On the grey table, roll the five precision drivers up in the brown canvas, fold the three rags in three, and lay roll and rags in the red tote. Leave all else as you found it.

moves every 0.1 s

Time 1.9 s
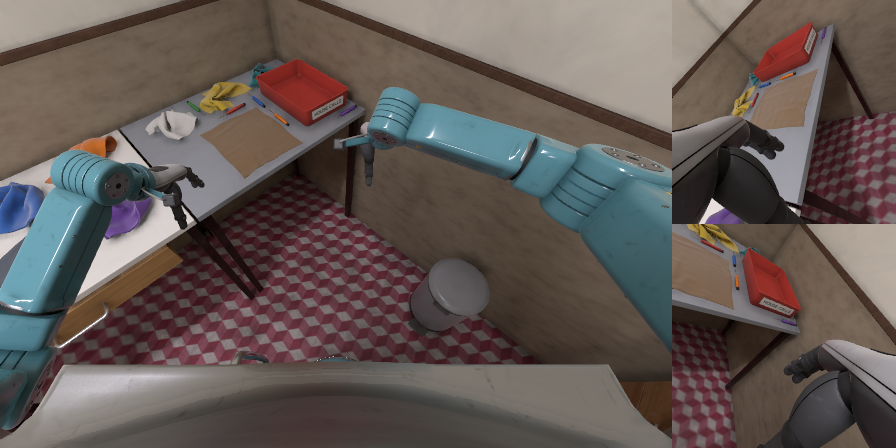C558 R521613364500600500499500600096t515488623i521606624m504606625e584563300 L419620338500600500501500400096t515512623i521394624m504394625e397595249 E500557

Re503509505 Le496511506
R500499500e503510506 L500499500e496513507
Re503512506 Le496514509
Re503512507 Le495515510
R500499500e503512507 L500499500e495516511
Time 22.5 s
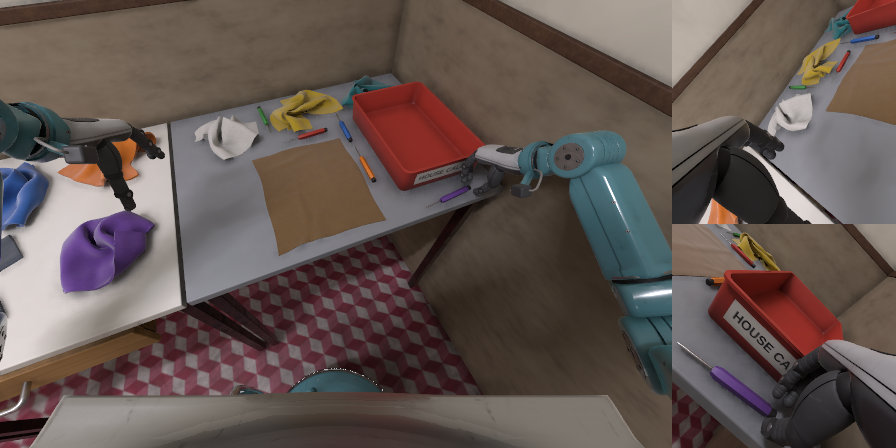C558 R583617351497600508461492592023t515528624i521566625m504566625e609590258 L419585325500600500500500400096t515512623i521394624m504394625e390584255 E500557

R485500494498496500500
R484500494498496500500i500501500m500501500
R485500495499497499500i500501500
R486501495499498499500
R489503496
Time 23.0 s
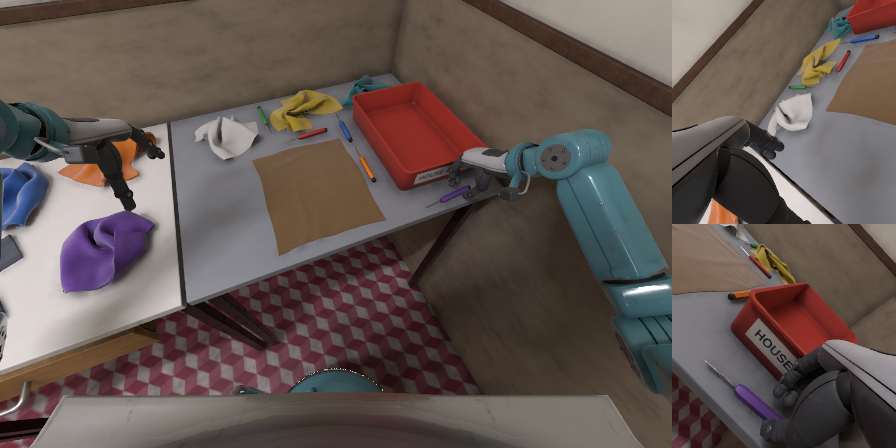C558 R575617347498600505455494589026t514526624i521567625m504567625e608591259 L419585325500600500500500400096t515512623i521394624m504394625e390584255 E500557

R492506497
R495507498
R497507499500499500500
R499505499
hold
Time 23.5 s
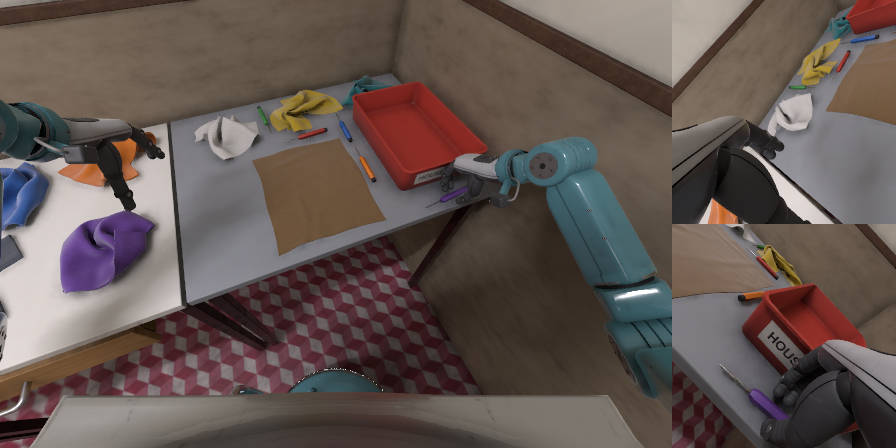C558 R572620346498600505454495588026t515526624i521568625m504567625e607592258 L419585325500600500500500400096t515512623i521394624m504394625e390584255 E500557

hold
hold
R500500501499500499500t501505500i500495500m500495500
R500501501497500499500
Rm500495500
Rt500504500i500495500m500495500
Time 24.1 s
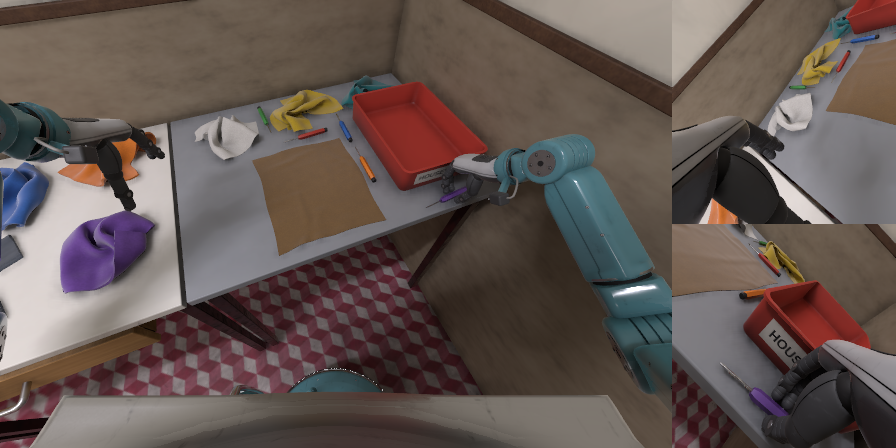C558 R572621346499600502454497589017t515531624i521563625m504563625e607592259 L419585325500600500500500400096t515512623i521394624m504394625e390584255 E500557

Rt500504500i500495500m500495500
Ri500495500m500495500
Rt500504500i500495500m500495500
Rt500499500i500495500m500499500
R500500500t500502499i500499499m500499499
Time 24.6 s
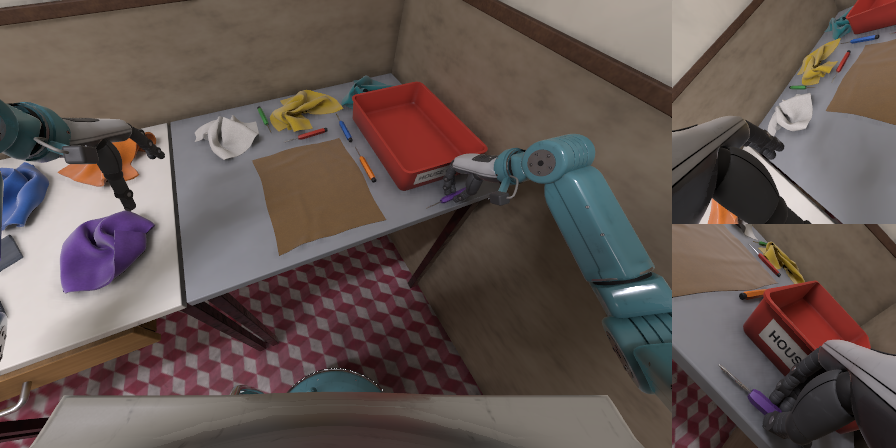C558 R572621346499600502454497589009t515534625i521558626m504558626e607592259 L419585325500600500500500400096t515512623i521394624m504394625e390584255 E500557

Rt500506498i500497498m500498498
Rt501509498
Rt501507498
hold
Rm500497499
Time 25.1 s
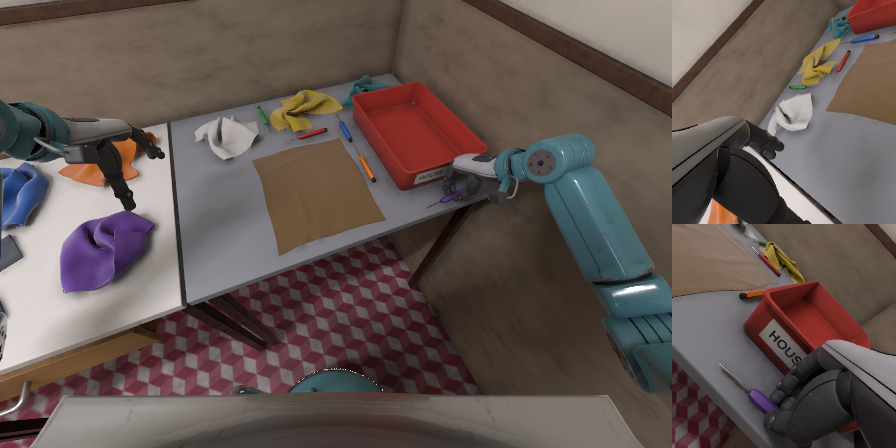C558 R572621346499600502454497589007t516535624i521557625m504557625e607592259 L419585325500600500500500400096t515512623i521394624m504394625e390584255 E500557

hold
hold
R500498500
R500496500
R500494499501501500500
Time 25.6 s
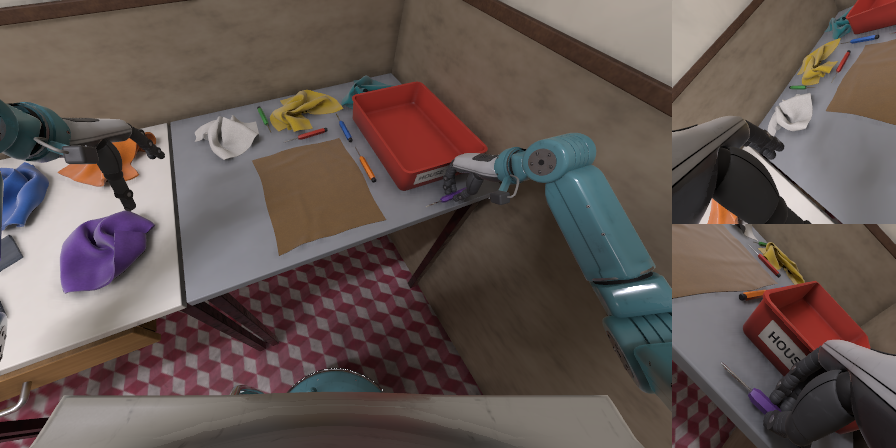C558 R572620346499600502454497589007t516535624i521557625m504557625e607591259 L419585325500600500500500400096t515512623i521394624m504394625e390584255 E500557

R500493499
R500492499501500500500
R499490500501500501500
R499491499
R500492499
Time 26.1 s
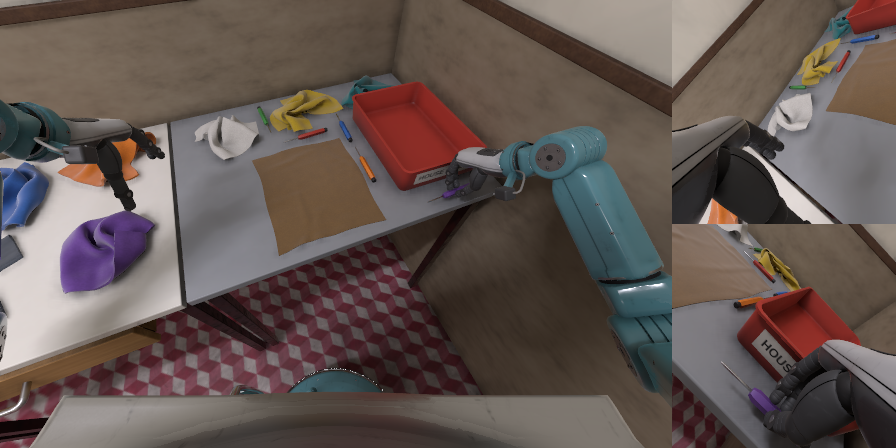C558 R572616346498600504454495589007t516535624i521557625m504557625e608591259 L419585325500600500500500400096t515512623i521394624m504394625e390584255 E500557

R500493500501500500500
R499495500
hold
R500499500
hold
hold
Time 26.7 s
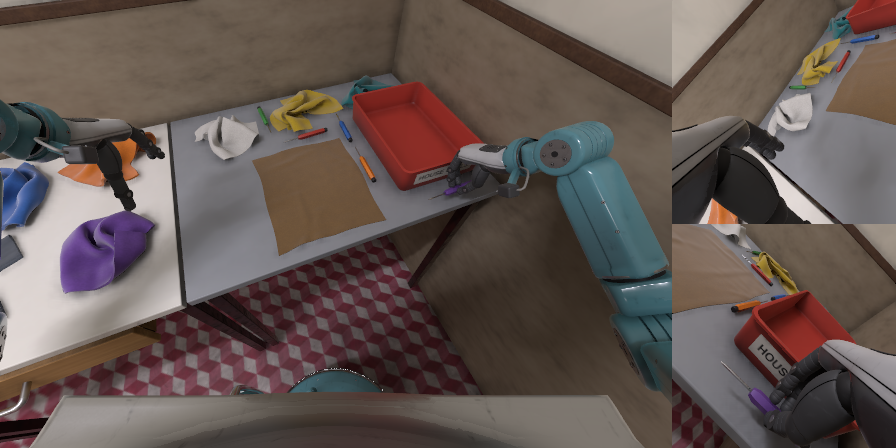C558 R572613346498600505454495589007t516535624i521557625m504557625e608590259 L419585325500600500500500400096t515512623i521394624m504394625e390584255 E500557

L500499500
R500494500t499505499i499496499e500494499 L500494500e497491498
R500485499e502483498 L500485499e494479495
R500476499e504473498 L500477499501500500500e493470494
R500474499e504470499 L500474499e494468495
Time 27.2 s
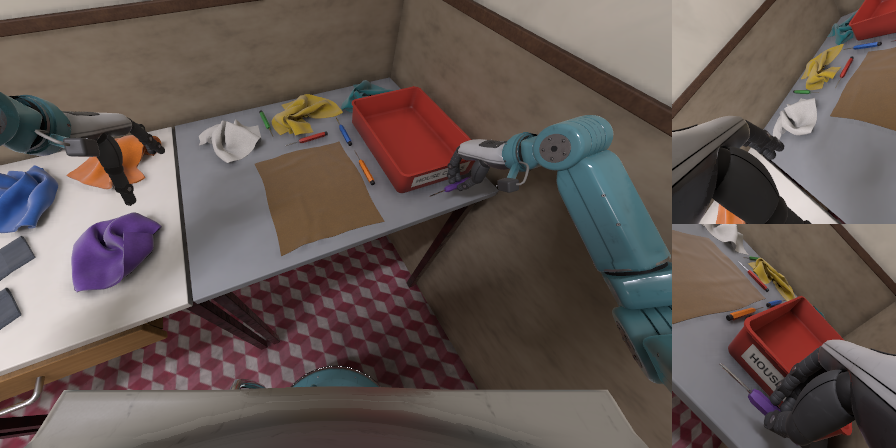C558 R572612348498600505454495589007t515535624i521557625m504556625e609590262 L419584328500600501500501400096t515512623i521394624m504394625e388583257 E500557

R500475501e504471499 L500475500e495469497
R500479501t500506498e502473499 L500479501e496471496
R500486500e500476497 L500486501e497475493
Re501485497 L500495500499500500500e497484494
hold
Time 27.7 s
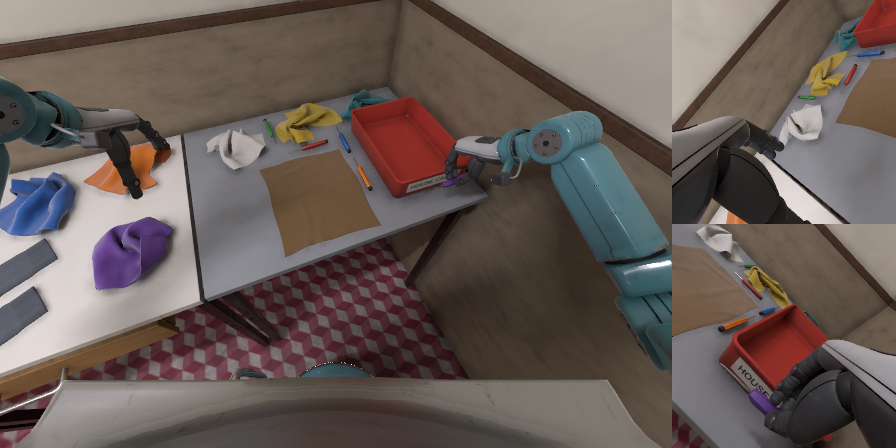C558 R572614352498600505454495589006t515535624i521557625m504556625e610586265 L419586332500600500501500400096t515512623i521394624m504394625e386578258 E500557

hold
R500499501 L500499501
hold
R499499500
R493500498
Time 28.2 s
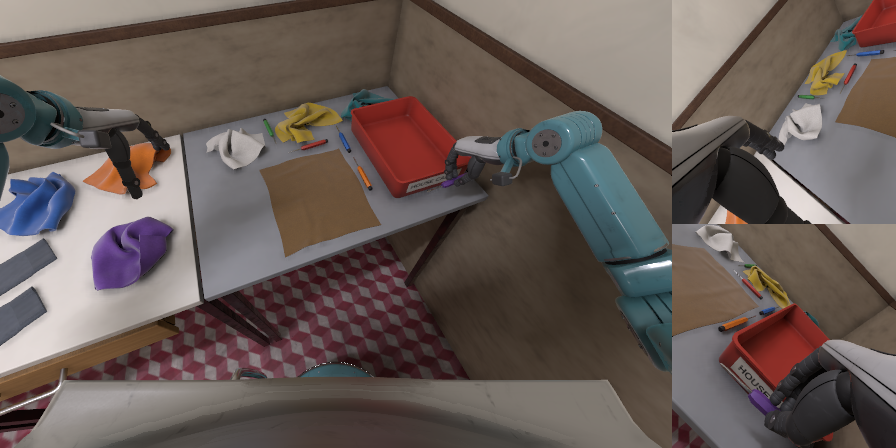C558 R571614352498600505454495589006t515535624i521557625m504556625e610586265 L419586332500600500501500400096t515512623i521394624m504394625e386578258 E500557

R485501495
R477501493500501500500
R472502491
R467502489
R463503488
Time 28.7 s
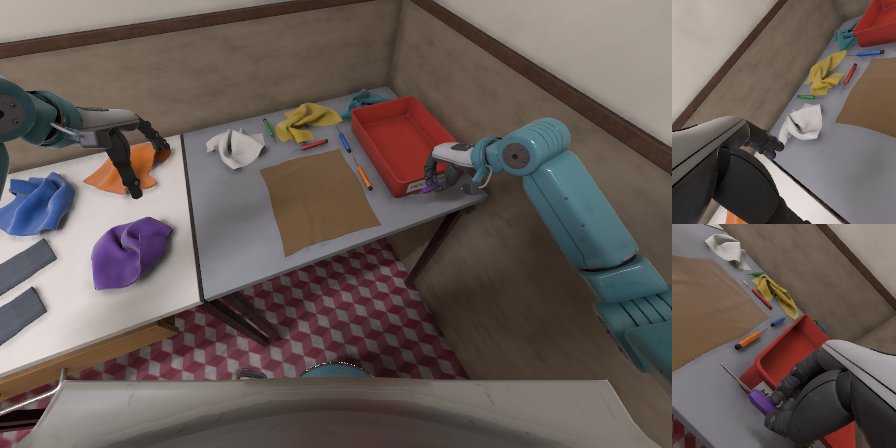C558 R557615347498600505455495589006t515535624i521557625m504556625e605590265 L419586332500600500501500400096t515512623i521394624m504394625e386578258 E500557

R462503488
R461502488500501501500
R462502488
R462502489
R462502488
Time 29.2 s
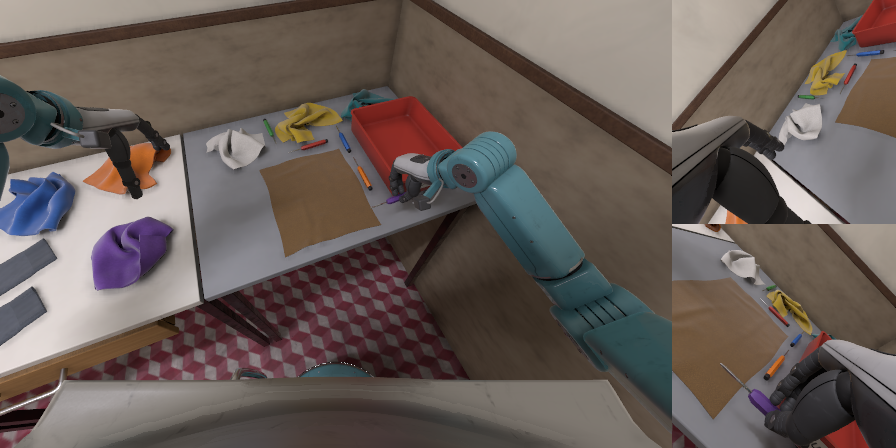C558 R537616341497600505456494590006t515535624i521557625m504556625e595595267 L419586332500600500501500400096t515512623i521394624m504394625e386578258 E500557

R461502488500501500500
R461503488
R462503488
R462502488
R462502488500501500500
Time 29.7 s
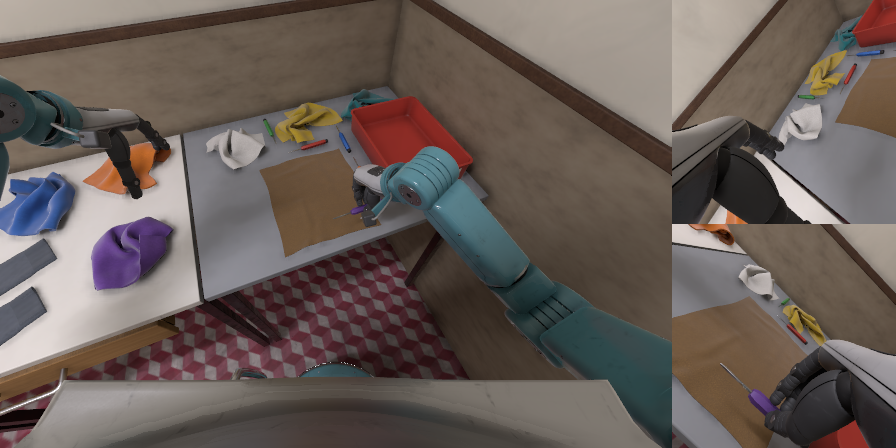C558 R516617335497600505457494590006t515535624i521557625m504556625e582600269 L419586332500600500501500400096t515512623i521394624m504394625e386578258 E500557

R462502489
R462503488t501506499i500496499m500498500e476500507
R462502488e480497510
R463502488500501500500e477498508
R465502489e474500503
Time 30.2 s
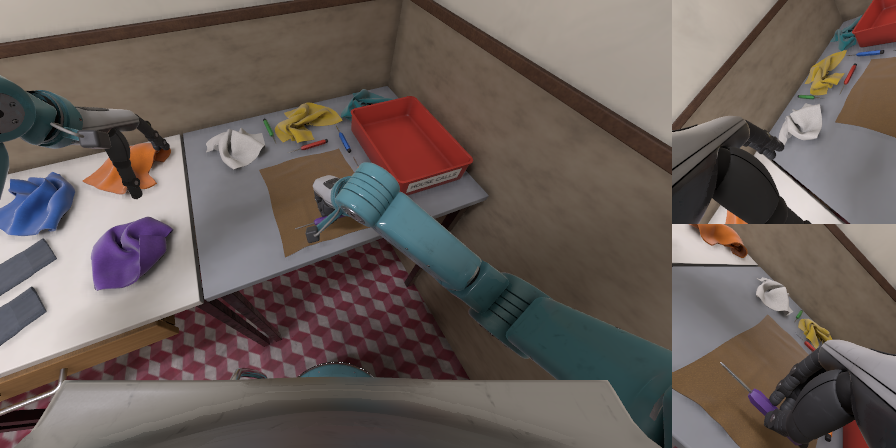C558 R498618329498600505459495591006t515536624i521556625m504556626e569600272 L419585332500600500501500400096t515512623i521394624m504394625e386578258 E500557

R468502490e476500500
R475502492t501507498i500495499m500497499
R482501494
R490500497
R497500499
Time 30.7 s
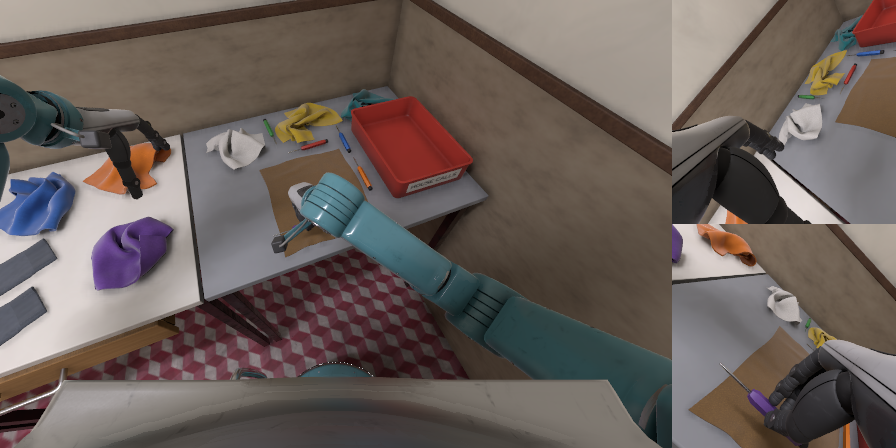C558 R486619325498600505459495591005t515536624i521556626m504556625e559600272 L419586332500600500501500400096t515512623i521394624m504394625e386578258 E500557

hold
R500500500
hold
B507501499
B520503497
B535504496
